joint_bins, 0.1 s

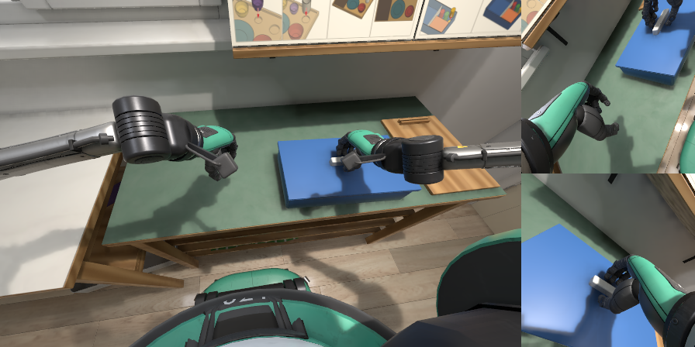R joints -10 112 -14 141 16 -45 101, 413 -291 95, 16 -3 -99, 99 -5 16, 35, tips 15 22 124, 21 72 125, 4 73 126, -13 73 122, -28 75 109. L joints 78 49 -79 135 49 -72 52, 393 31 146, 0 1 -100, -82 57 1, 25, tips 15 -19 124, 15 -75 126, 6 -44 74, -10 -40 66, -21 -39 59. Torso joints 228. Base. Head -8 49. Camera 137 -11 504, 53 -9 -84, -14 -99 2

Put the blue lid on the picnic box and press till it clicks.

130 129 126 128 129 129 128 100 128 128 128 128 128 128 128 128 128 128 128 128 128 128 128 128 128 128 128 128 128 128 66 128 128 128 128 128 128 128 128 128 128 128 128 128 128 128 128 128 128 128 128 128
